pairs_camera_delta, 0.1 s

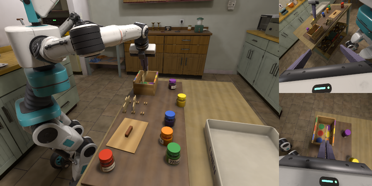R 35 -146 894, 13 51 85, 98 8 -19, 4. L -368 -395 1168, 57 81 -15, -79 48 -38, 128. Base. Camera 503, -2 -88 -48

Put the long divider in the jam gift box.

R: position x=+4 y=-23 z=+44 rotation rx=+0.7 ry=+0.2 rz=-0.3 grip=-4 | L: position x=+0 y=+0 z=+0 rotation rx=-0.1 ry=+0.0 rz=+0.0
